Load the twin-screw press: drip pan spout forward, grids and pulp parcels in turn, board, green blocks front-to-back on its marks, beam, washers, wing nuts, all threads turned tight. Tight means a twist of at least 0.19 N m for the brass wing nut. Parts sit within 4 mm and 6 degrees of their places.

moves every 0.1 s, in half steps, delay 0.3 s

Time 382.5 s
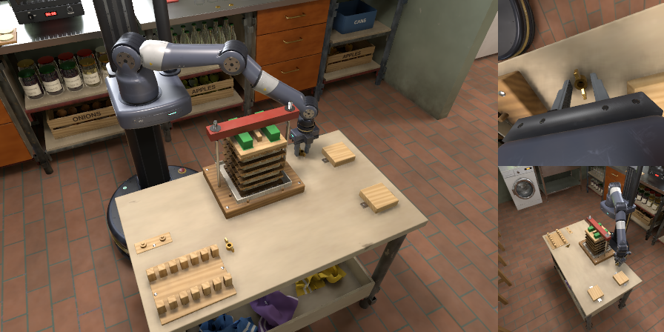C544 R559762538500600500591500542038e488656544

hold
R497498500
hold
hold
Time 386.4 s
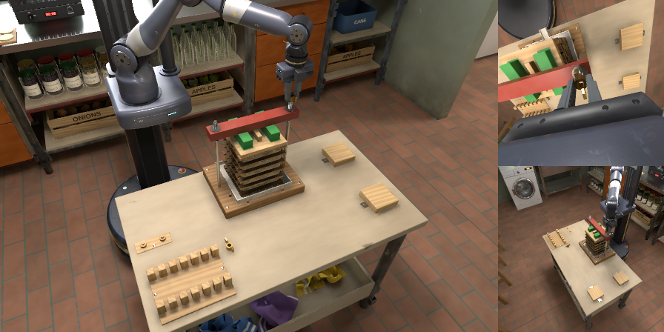C544 R538676510500600499591500542022e459594534

R497510500
R497510500
R497508500
R497508500
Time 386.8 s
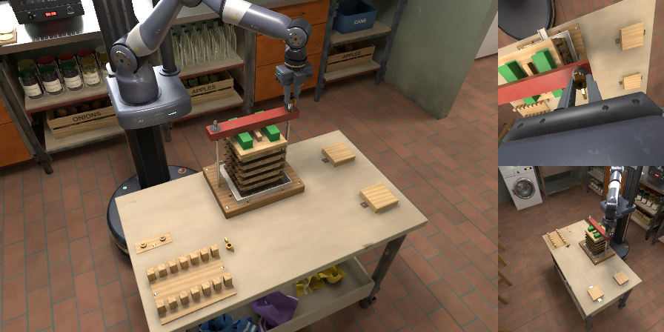C544 R538678510501600499591500542022e460595533

R497510500
R497508500
R497508500
R499506502
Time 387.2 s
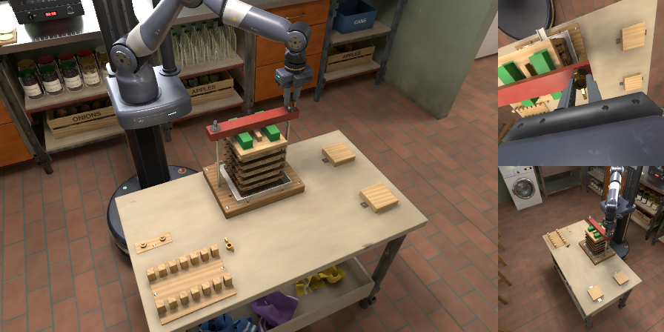C544 R538681510501600499591500542022e460595533

R497498500
hold
hold
hold
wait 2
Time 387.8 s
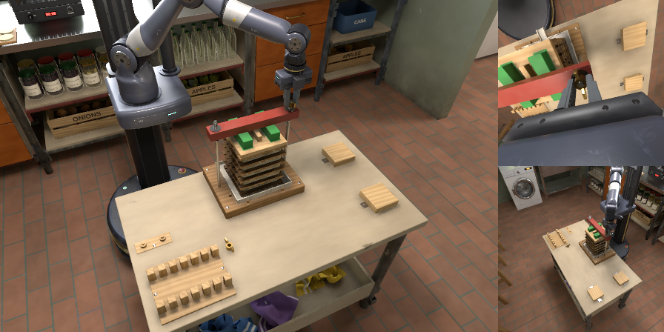C544 R538681510501600499591500542022e460595533

R499498502500506500500
R499498502500542500500
R499498502501582498500
R499498502501600498500
R500498500500604500500
R500498500500604500500
R500498500501602498500
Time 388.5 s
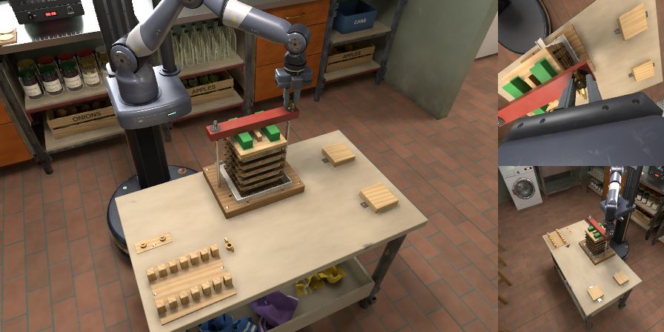C544 R538681510501600499600499502022e460595533

R500498500500602497500
R500498500498596499500
R500498500500562500500
hold
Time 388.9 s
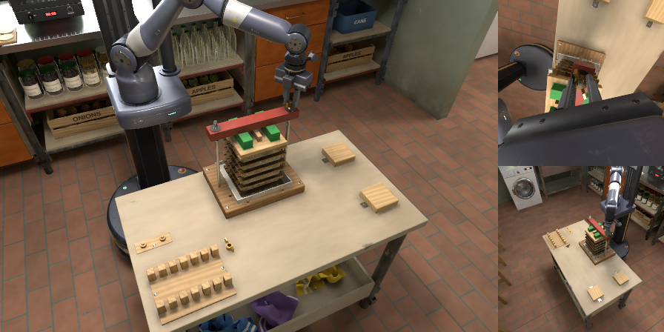C544 R538681510500600500572499431022e460596533

R500498500500502497500
hold
hold
R500498500500500500534
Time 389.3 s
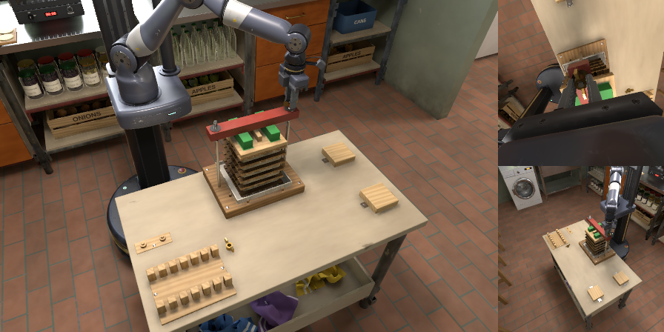C544 R538681510500600499542499409022e460596533

hold
hold
hold
hold
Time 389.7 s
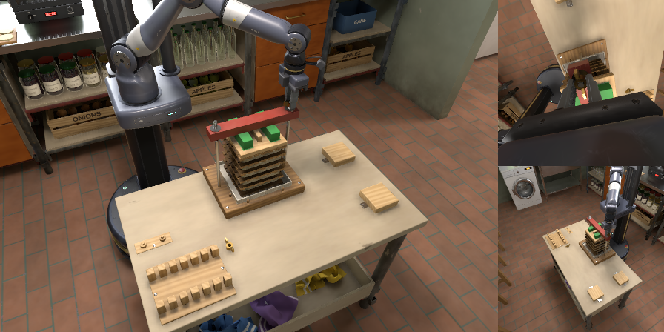C544 R538681510500600499542499409031e461596533

hold
hold
hold
R496484502
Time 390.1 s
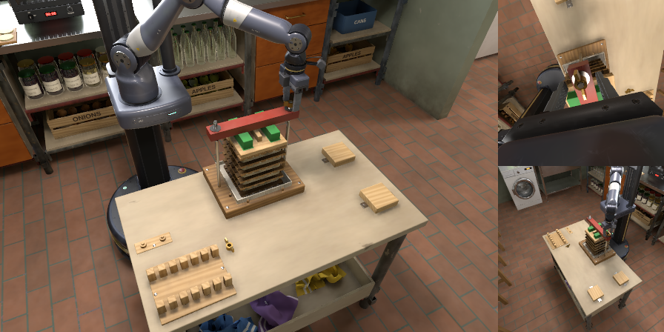C544 R538681510500600499542499409056e461596533

R489472505501498498500
R460480511501488498500
R433492518500474500500
R442498539500468500500
R475500558500468500500
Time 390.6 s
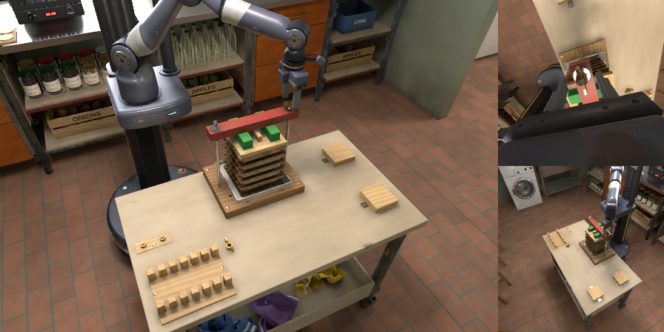C544 R535678511501600500546499411056e457592534

R514500555500468500500
R545498533500466500500
R554500490500466500500
R543500452500466500500
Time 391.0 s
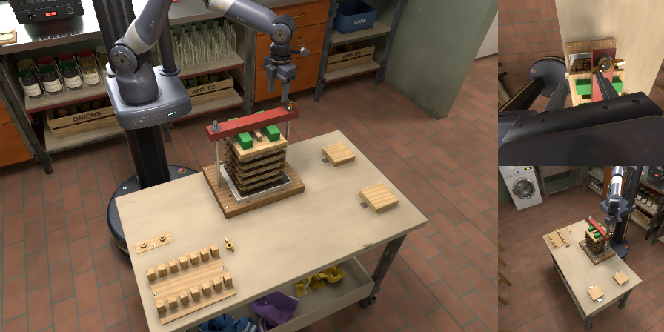C544 R529678520501600499566499425057e452587539

R506500430501468498500
R471500432501468498500
R439498458500468500500
R428498494500468500500
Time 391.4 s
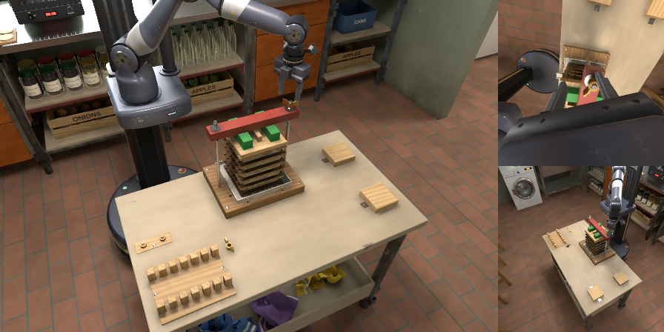C544 R536678511501600500584499446056e458593535

R448498534498468499500
R479500556499468502500
R521500550499468502500
R551500525500468500500
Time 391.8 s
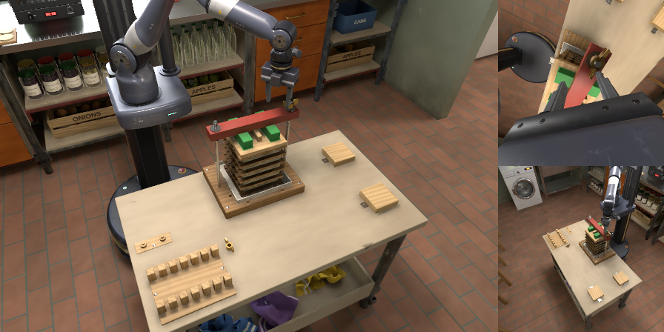C544 R525678511501600500594499466057e450586535

R558500485500468500500
R545498449501468498500
R511498427501468498500
R472500430500468500500
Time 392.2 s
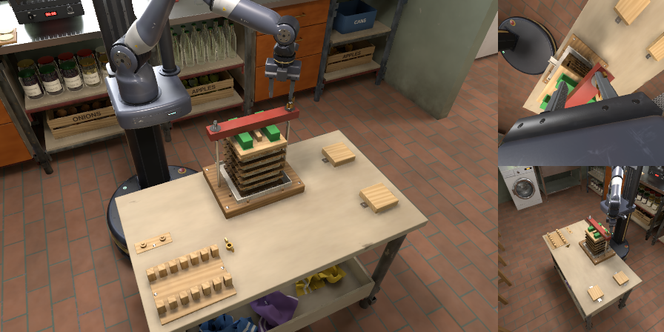C544 R533678516500600499599500490056e456590536

R442500460498468499500
R434498499498470499500
R452498535500468500500
R487498555500468500500
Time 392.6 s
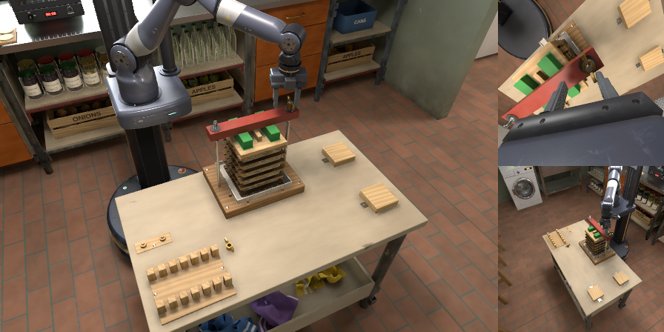C544 R530679503501600500599499515058e455591531

R529500548499468502500
R558498525500468500500
R563500484502468501500
R549500447500468500500
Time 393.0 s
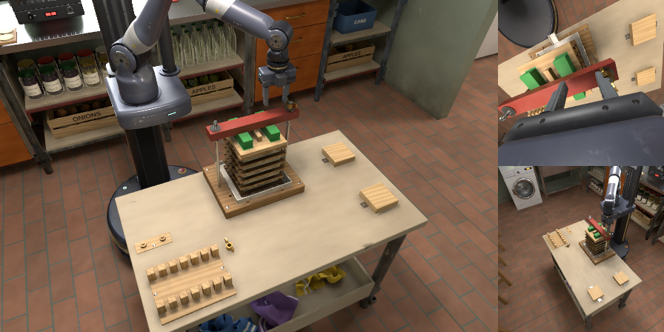C544 R527679511501600499593500538055e452587535

R512500429500468497500
R475498432500468497500
R446498465500468500500
R439500502500468500500
